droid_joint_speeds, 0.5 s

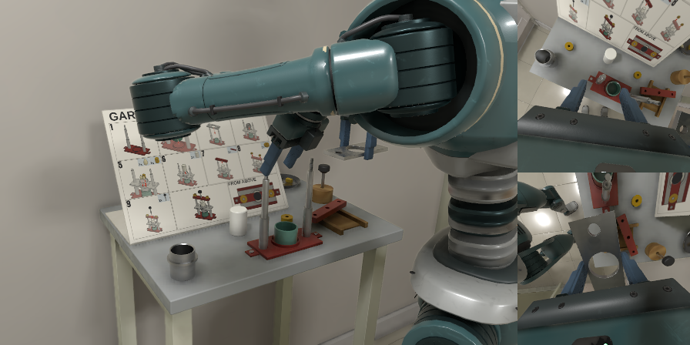R joints 55 47 -57 140 -101 111 8, 287 -168 200, 0 0 -100, 97 -24 0, 60. L joints 77 24 -88 134 -130 101 99, 354 37 199, 47 -6 -88, -10 -99 1, 60. Torso joints 498. Base. Camera -137 752 473, 57 -76 -32, -79 -61 3

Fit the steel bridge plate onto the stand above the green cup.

[0.88, -0.53, -0.62, -0.54, 0.35, -0.30, 0.34, 0.55, -0.01, 0.85, 0.14, 0.10, 0.11, -0.36, -0.53, 0.45, -0.002, 0.000, 0.000, 0.000]
